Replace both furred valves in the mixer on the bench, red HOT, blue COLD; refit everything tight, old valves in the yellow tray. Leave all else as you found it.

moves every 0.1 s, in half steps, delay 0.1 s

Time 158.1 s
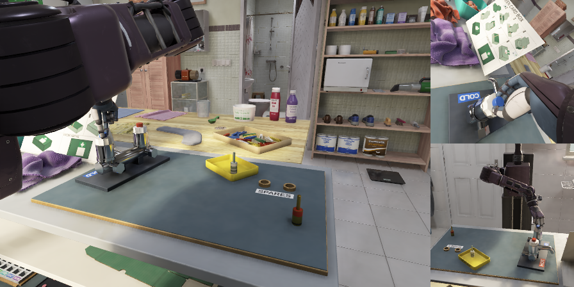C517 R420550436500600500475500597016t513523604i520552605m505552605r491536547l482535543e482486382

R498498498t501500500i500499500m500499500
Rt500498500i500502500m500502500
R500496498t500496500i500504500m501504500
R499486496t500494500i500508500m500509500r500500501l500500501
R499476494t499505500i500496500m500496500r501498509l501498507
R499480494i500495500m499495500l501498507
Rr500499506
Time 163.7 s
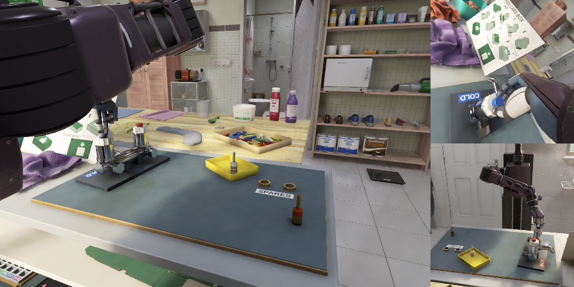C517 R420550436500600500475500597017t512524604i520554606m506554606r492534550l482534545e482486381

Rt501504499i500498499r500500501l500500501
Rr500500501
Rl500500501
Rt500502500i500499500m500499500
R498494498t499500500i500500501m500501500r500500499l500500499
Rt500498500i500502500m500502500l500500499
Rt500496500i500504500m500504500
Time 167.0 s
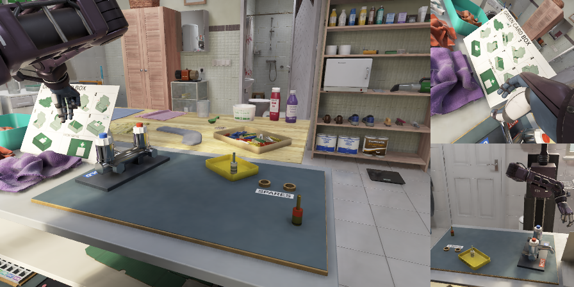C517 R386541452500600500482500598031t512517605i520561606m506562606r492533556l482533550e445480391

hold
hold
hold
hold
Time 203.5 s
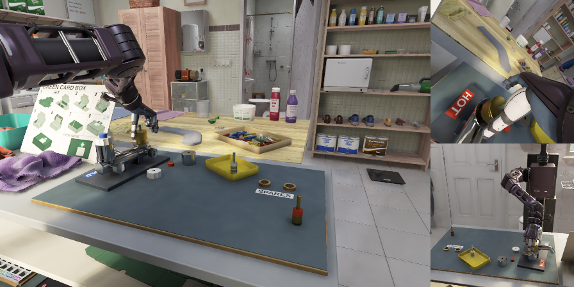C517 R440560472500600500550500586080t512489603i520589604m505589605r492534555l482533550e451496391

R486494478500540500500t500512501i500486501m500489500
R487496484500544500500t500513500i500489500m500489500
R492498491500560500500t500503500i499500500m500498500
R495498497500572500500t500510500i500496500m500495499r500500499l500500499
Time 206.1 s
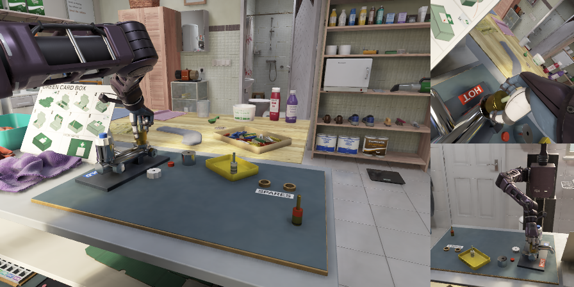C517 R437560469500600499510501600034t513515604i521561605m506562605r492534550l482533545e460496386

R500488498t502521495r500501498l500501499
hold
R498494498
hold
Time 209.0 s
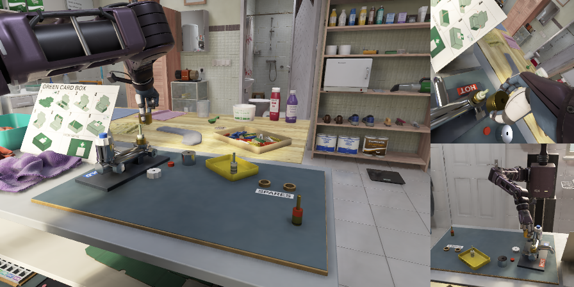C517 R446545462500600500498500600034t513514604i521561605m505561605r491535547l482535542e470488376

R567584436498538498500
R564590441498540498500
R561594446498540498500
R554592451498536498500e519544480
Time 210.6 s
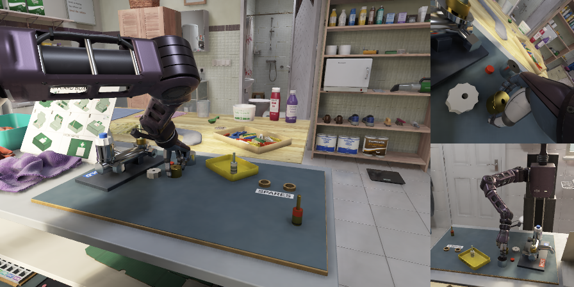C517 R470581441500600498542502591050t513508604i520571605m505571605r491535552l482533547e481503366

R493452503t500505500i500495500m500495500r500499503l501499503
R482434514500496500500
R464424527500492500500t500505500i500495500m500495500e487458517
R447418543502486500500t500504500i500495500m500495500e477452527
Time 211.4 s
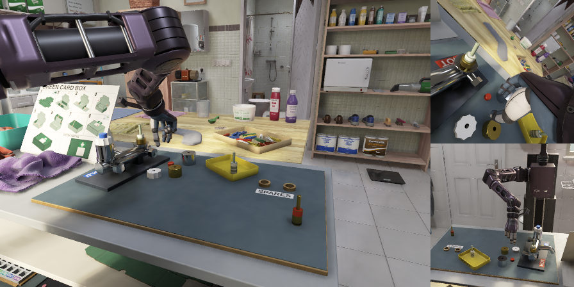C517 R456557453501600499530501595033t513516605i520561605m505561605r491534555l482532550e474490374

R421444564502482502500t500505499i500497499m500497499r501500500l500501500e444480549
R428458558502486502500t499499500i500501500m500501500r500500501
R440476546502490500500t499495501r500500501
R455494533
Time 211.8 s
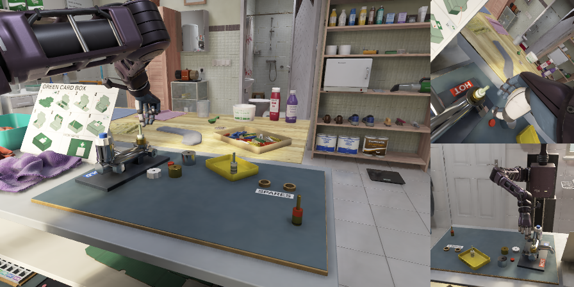C517 R443547464500600499520501598024t513522604i520558605m505559604r492534555l482533549e465487381

R473502519
R487504509500498500500
hold
hold
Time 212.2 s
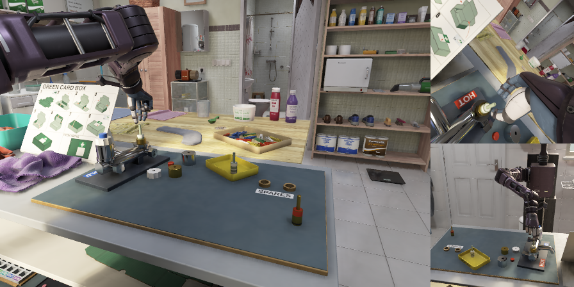C517 R437547469500600500517500598030t512518604i520561605m505561605r492534556l482533550e460489385

hold
R500512498
R500528498
R500546498
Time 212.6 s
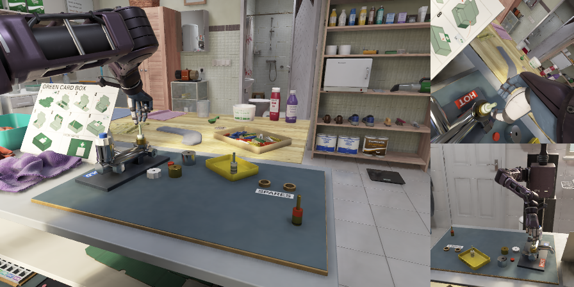C517 R437549469500600500517500599030t512518604i520561605m505561605r492534556l482533550e460490385

R498554500t500506500i500496500m500496500
R498552498
R498542498t500506500i500496500m500496500e495516505
R498524498t500505500i500496500m500496500e495508505
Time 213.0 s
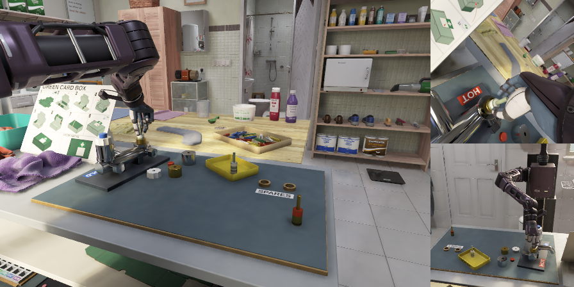C517 R437558469500600500517500599022t513523605i520557605m505557605r492534556l482533550e460495386

Rt500499500i500496500m500496500
Ri500496500m500496500
Ri500496500m500496500
Ri500501500m500496500
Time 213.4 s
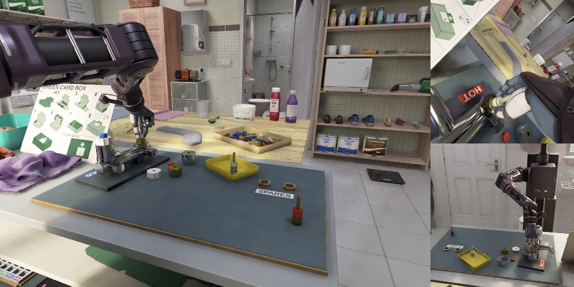C517 R437560469500600500517500599018t512522605i520553605m505553605r492534556l482533550e459496387

Ri500501500m500496500
Rt501509498i500496499m500498499r500500499
R498496498t501514496i499493498m500495497r500500497l500500498
R498490498t501511498i499494499m500496498l501500498
R498484498t501512497m500495498
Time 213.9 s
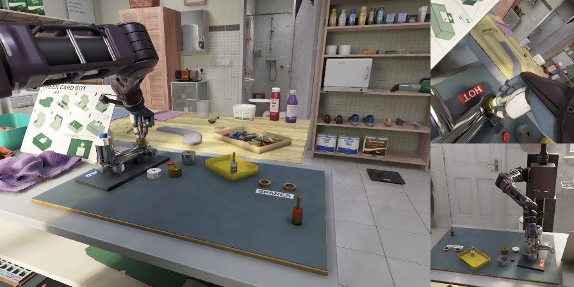C517 R437560469500600500517500599015t513524604i520552605m505551605r492534555l482533549e459496387

R496478499t501514496i499493498m500493497r500500498l501500498
R496472499t501516495i499491497m500492496r500500498
R498468498t501517494i498490496m499491495r500500498l500500498
R498466498t502520493i498489496m499490495r500500498l500500498
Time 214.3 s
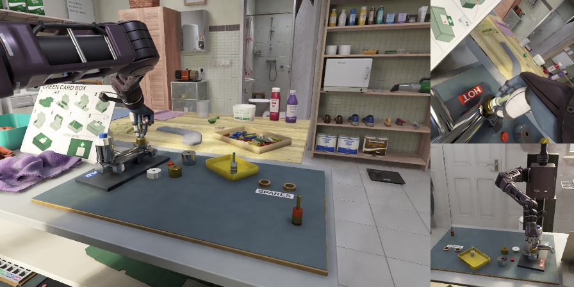C517 R437558469500600499517501599015t513525604i520552606m506552605r492534552l483533547e460494386

R498458498t502521492r500500498
R498464498r500500498l500500498
Rr500501498
R498500498
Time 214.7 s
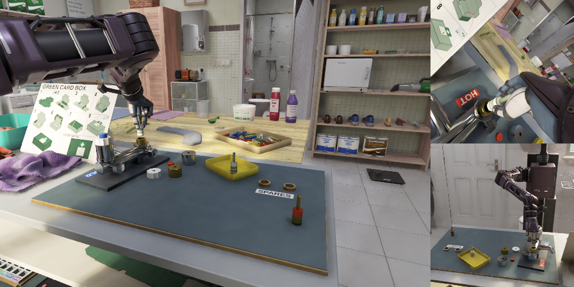C517 R437551469500600500517500599013t513525604i520552605m505551605r492533550l482533545e460491386

R498506498
hold
R500500498t502519493r500501499l500501499
R513492495500502500500
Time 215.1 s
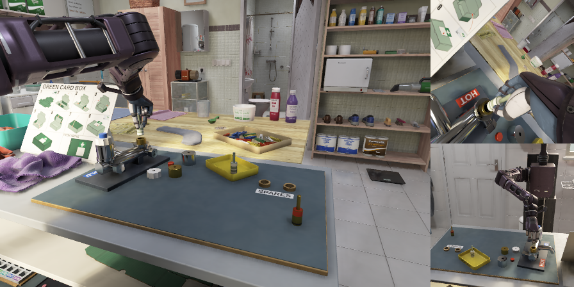C517 R437552469500600500517500599013t513525604i520552605m505551605r492534548l482533544e460491386

R533486492502504500500
R564484484502508498500
R588488479503512495500t501519493m500491496r499501499l500501500e538486466
R605496476503518495500
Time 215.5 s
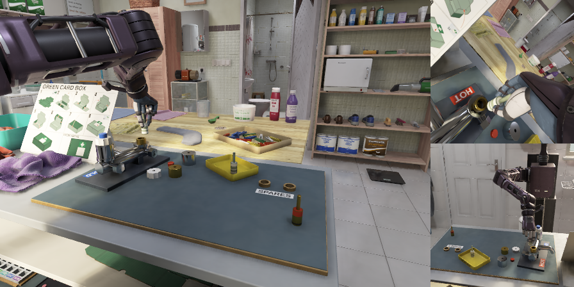C517 R446550467501600501521499598013t513525604i520552605m505551605r492535547l482534543e466490381

R611506475505520495500t501512496i499493497m500494497
R615516474505522495500
R615524472505520493500t501513496i499493498m500494498
R613528474505520493500e531516468
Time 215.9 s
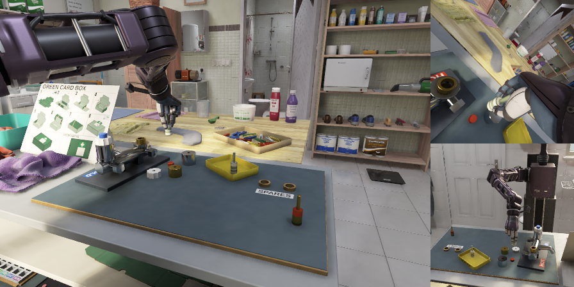C517 R465551463503600503531496595014t512524604i520551605m505551605r491536547l482535543e472491376

R609534475505520493500
R607538476505522493500
R605544474505522493500
R598546477505518495500
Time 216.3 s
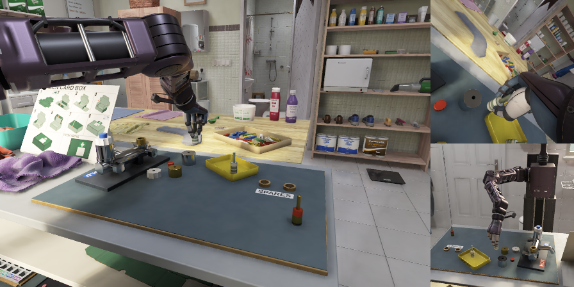C517 R489559458509599505545491589014t512525604i520552605m505552605r491536547l482535543e478497370

R586548480505516495500
R561544486t502515496i498492497m500493497
R535540491t502517494i498491496m500492496e495524505
R513536495t502515495i498492497m500493497
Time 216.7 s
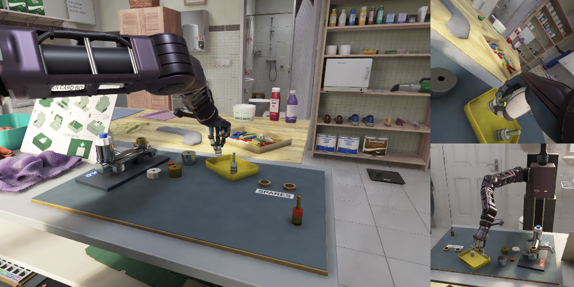C517 R505568455511599507553488584014t512525604i520551605m505552605r491536547l482535543e478504369

R504534497t501510497i499495498m500495498
R498532498t500503500i500498500m500499500
R496526499t500499500i500501500m500501500
R496514499t500497500i500503500m500503500
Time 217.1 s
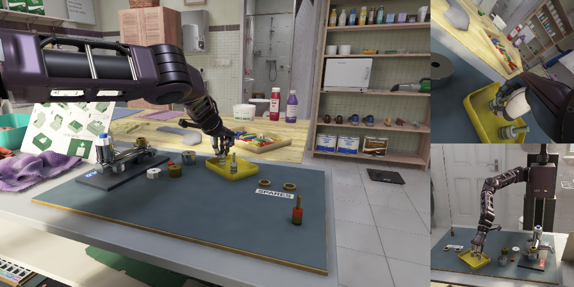C517 R506575455512599507553488584016t512523605i520552605m506552605r491536547l482535543e477508371

Rt500496500i500505500m500505500
Rt500493500i500509500m500509500r500499504l500499503
Rt500496500i500507500r500499503
Ri500504500m500504500r500499506l501498505
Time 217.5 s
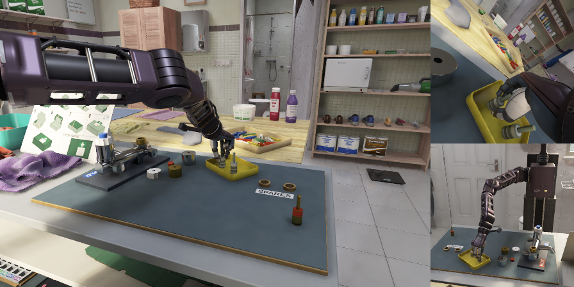C517 R506576454512599507553488584025t512519604i520557605m506558605r491536548l481535543e477508371

Rr500500503l500500503
Rm500499500r500500503l500500501
Rl500500501
Rr500500502
hold
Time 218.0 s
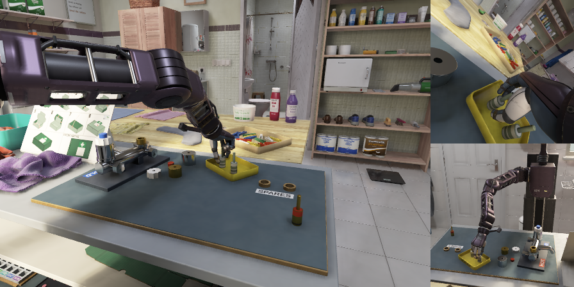C517 R506576455512599507553488584031t512517604i520561605m506561605r491534555l482533549e477508371

Rl501500501
Rr500499501
hold
R498488500l500500501
R498470500
R498450498l500499501
R497438496
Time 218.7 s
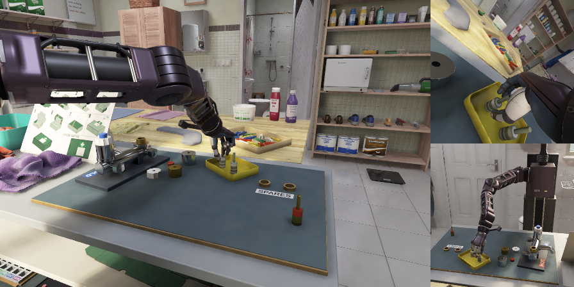C517 R506571455512599507553488584031t512517604i520561605m506561605r491534555l482533550e478506370

R502440487500502500500
R511450471500504500500
R524462445500512502500e533466449
R537470418501524504500e540466431
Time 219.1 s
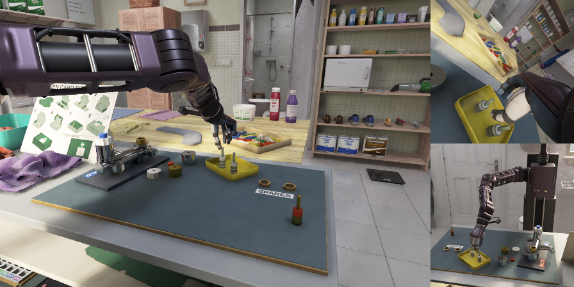C517 R508562452512599507554487583031t512517604i520561605m506561605r491534555l482533550e481501366

R548478397499534504500
R550484389499538506500
R550488389497540507500
R550490389499540506500
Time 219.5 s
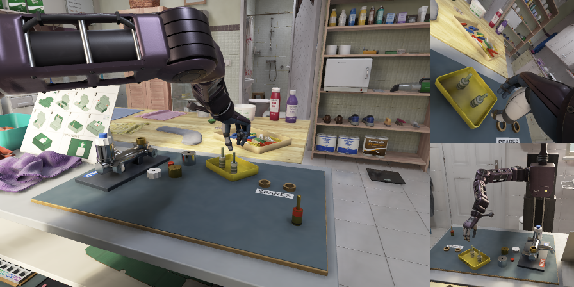C517 R518558430509599505574490567031t512517604i520561605m506561605r491534555l482533550e490495348

R550494389497540507500
R552496388499540506500
R552498388500542508500
R552500388499540506500
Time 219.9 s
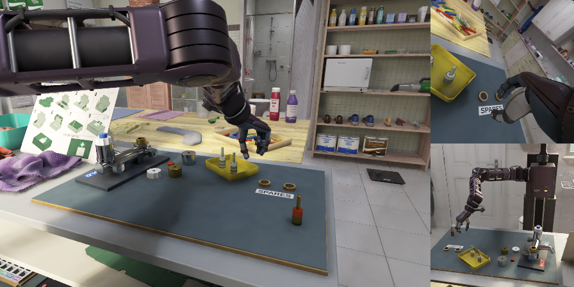C517 R527558411506600502587493548031t512517604i520561605m506561605r491534555l482533550e493496336

R552506388497540507500
R550512389497540507500
R548516397499536506500
R543518406499530504500
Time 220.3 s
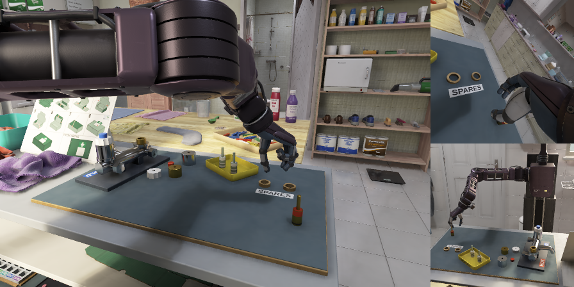C517 R538560388501600501598499521031t512517604i520561605m506561605r491534555l482533550e494499319

R535518426498520502500
R523516449
R513512471500504500500
R504506489
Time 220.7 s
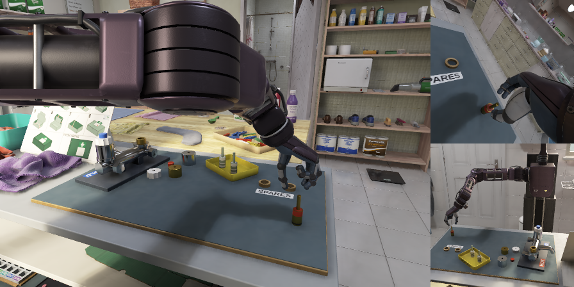C517 R543563377500600500599500512031t512517604i520561605m506561605r491534555l482533550e494501313

hold
hold
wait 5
R502506500
R507514497
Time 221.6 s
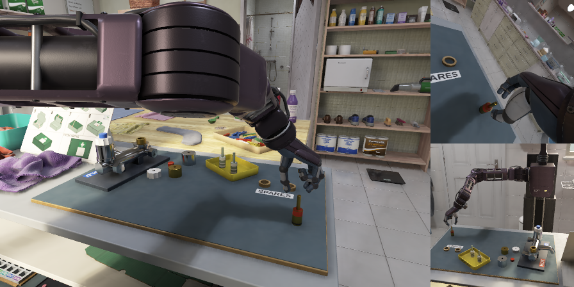C517 R544564376500600500599500511031t512517604i520561605m506561605r491534555l482533550e494501313

R506528497
R502536500
R498544500
R498544500t501505500i500495500m500495500
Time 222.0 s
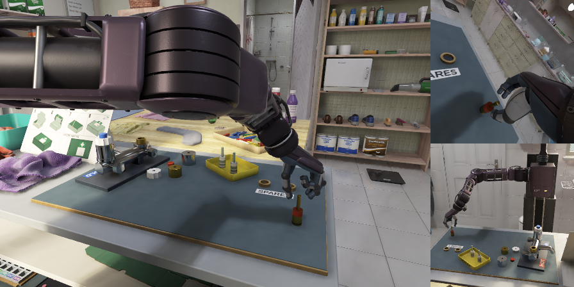C517 R545569376500600500599500511031t512517604i520561605m506561605r491534555l482533550e494502315

R498540498
R498530500i499495500m500495500
R498516500t500504500i499495500m500495500
Rt500504500i500495500m500495500
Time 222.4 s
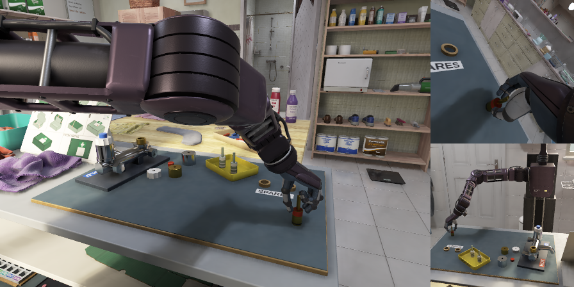C517 R545576376500600500599500511022t513522604i520557605m506556605r491534555l482533550e494503317

Rt500504500i500495500m500495500
Rt500499500i500495500m499500500
Rt500501500i500498500m499498499
Rt501509498i499498499m499495498r500500499l500500499
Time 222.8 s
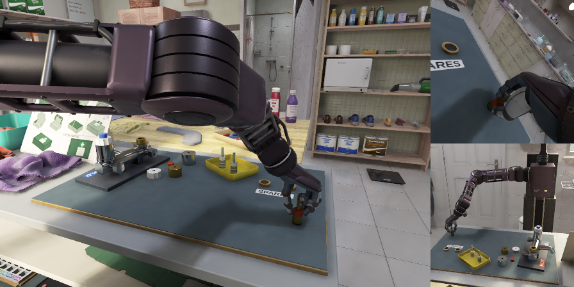C517 R545577376500600500599500511017t513522605i520552606m506553606r491534555l482533550e494504317

Rt501516496i499496498m500492497r500500497l501500498
R498490500i499495498m500493497
R498474500i499494498l501501498
R489460506m500492497r500500498l501500498
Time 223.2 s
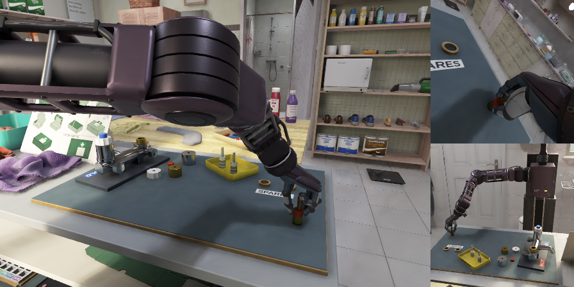C517 R545577376500600500599500511014t513524605i520551605m505552605r491534553l482533549e494504317

R477458517500498500500t501514496r500500498l501500498
R456462535500494500500t501515495i499493498r500500498l500500498
R435466555498488500500t501517494m499491496r500500498l500500498
R418470571500478500500t501518494i499492497m499490496r500500498l500500498
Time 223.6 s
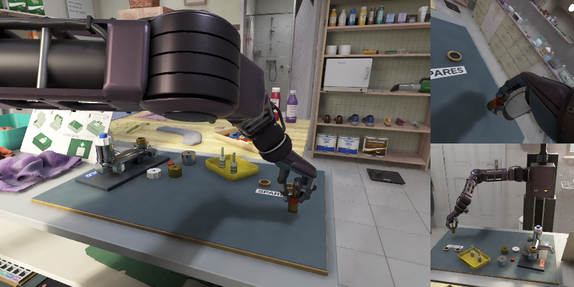C517 R540569380500600500599500514014t513525604i520551605m506552606r492534551l482533546e494502316

R409472578500470500500r500501498
R409474576500466500500r500501498l500501499
R409476578500466500500l500501499
R407478579500464500500e497482549
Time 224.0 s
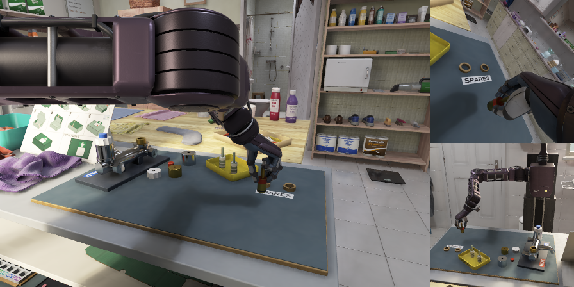C517 R523564394500600500595500532013t513525604i520551605m505552606r492534548l482533544e494501322

R405478579500464500500e496476556
R405478579500464500500
R407480577500464502500r500501499l500501499
R407480579500464502500
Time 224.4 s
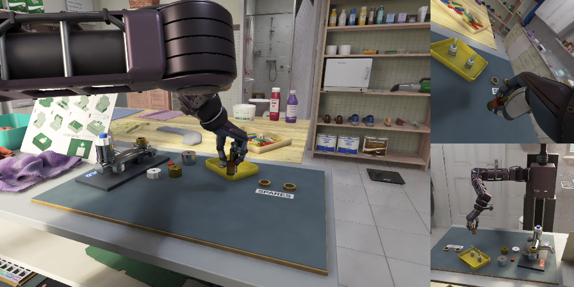C517 R508560408501600500586499551013t513525604i520551605m505552606r492534548l482534544e494497330

R405480579500464500500
R405480579500466500500
R407482577500466500500e479486569
R407482579500464502500e473482572
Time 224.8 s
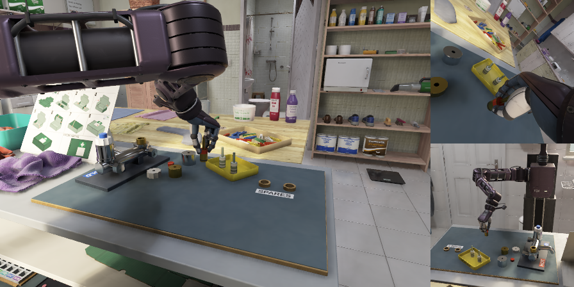C517 R488556425500600500570500571013t513525604i520551605m505552606r492535547l482535543e490495346

R407482579500464500500e467484575
R407484577500464500500e465488572
R407484577502464500500
R407484577502464500500
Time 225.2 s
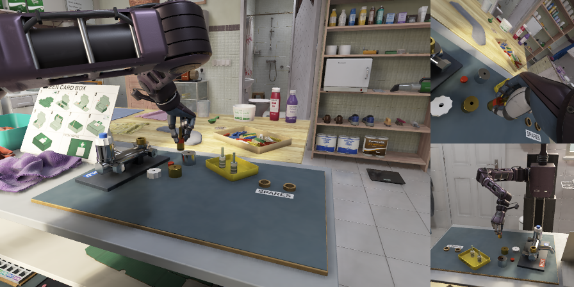C517 R471554440500600499551501586013t513525604i520551605m505552606r492535547l482535543e483492361

R405486579502466500500
R405486579500466500500e444498572
R405488577500466502500e440500570
R412488572500472500500e437500565
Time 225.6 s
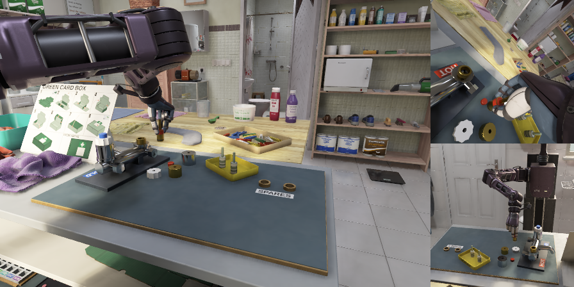C517 R453551455500600499530501595013t513525604i520551605m505552606r492535547l482535543e473492375

R421490564502480500500
R437494553502488500500
R454496537
R473498519
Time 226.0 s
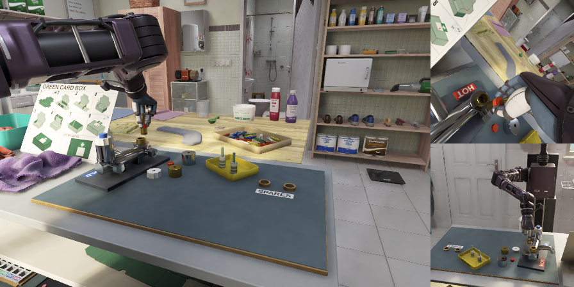C517 R439550467500600499518500598013t513525604i520551605m505552606r492535547l482535543e462493384

R487496507
R496498501
hold
hold
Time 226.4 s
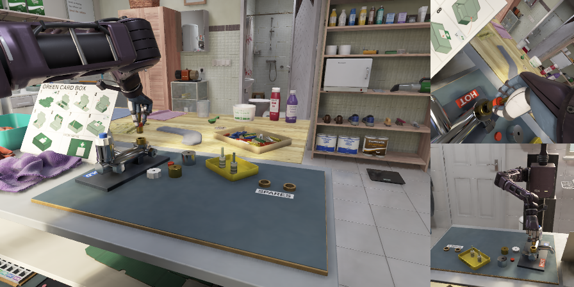C517 R437550469500600500518500598013t513525604i520551605m505552606r492535547l482535543e461493385

R498510498
R496520499502500498500
R498526498
R496522499500500498500
R498516498
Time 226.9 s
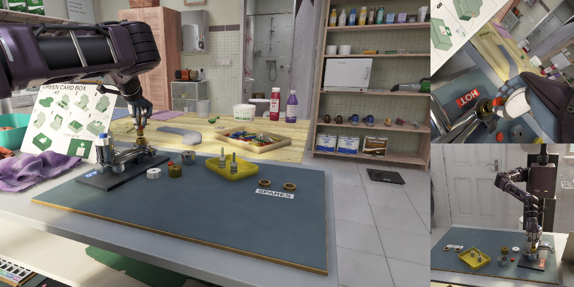C517 R437553469501600500518499598013t513525604i520551605m505552606r492535547l482535543e461495386

R498512498
R498514498
R498516498
R498516500
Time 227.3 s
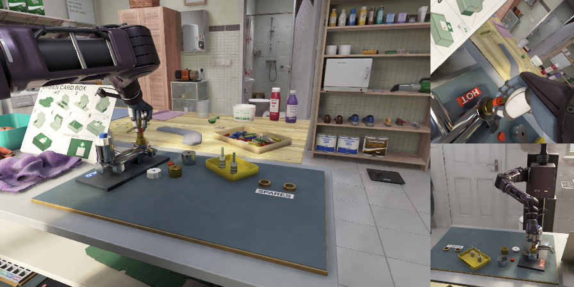C517 R437555469501600500518499598013t513525604i520550605m505552606r492535547l482535543e461497386

hold
hold
hold
R498502498t502520493i498492498m500489495r500501500
R498494498
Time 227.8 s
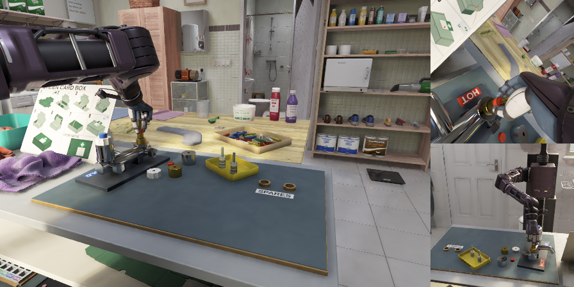C517 R437556469501600501518499598013t512525604i520550605m505551605r492535547l482535543e460497386

R498484498i498491497e500486500
R498474498e500478498
R498466498
R497468496
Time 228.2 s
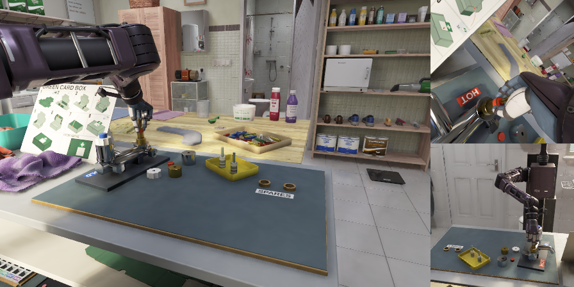C517 R437553469501600500518500598013t513525604i520550605m505552605r492536547l482535543e461494386

R498482498
hold
hold
hold
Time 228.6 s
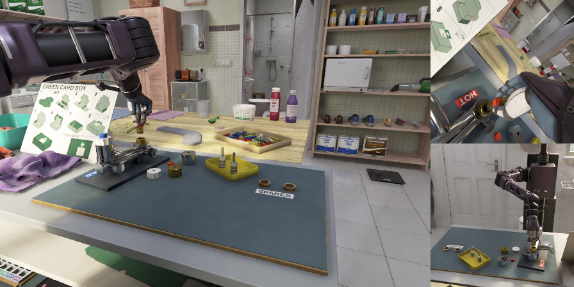C517 R437550469501600500518500598013t513525604i520550605m505552605r492536547l482535543e461493385

hold
hold
hold
R497498496
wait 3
